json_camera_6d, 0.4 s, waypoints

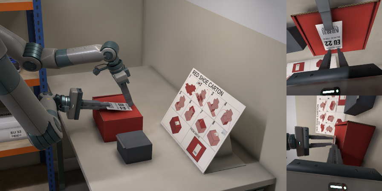R -161 45 1753, 93 6 37, -20 91 36, 0. L -62 28 1784, 30 82 49, -31 -40 86, 26. Base. Camera 898, 3 -91 -42
{"right": {"position": [-0.161, 0.045, 1.753], "rotation": [0.313, 0.407, -0.858, -0.205, 0.911, 0.358], "gripper": 0.000}, "left": {"position": [-0.062, 0.028, 1.784], "rotation": [-0.903, 0.409, -0.132, -0.308, -0.403, 0.862], "gripper": 0.026}, "base": [0.000, 0.000, 0.000]}

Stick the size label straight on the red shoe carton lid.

{"right": {"position": [-0.162, 0.044, 1.753], "rotation": [0.313, 0.407, -0.858, -0.205, 0.911, 0.357], "gripper": 0.000}, "left": {"position": [-0.062, 0.039, 1.789], "rotation": [-0.902, 0.411, -0.130, -0.308, -0.401, 0.863], "gripper": 0.026}, "base": [0.000, 0.000, 0.000]}
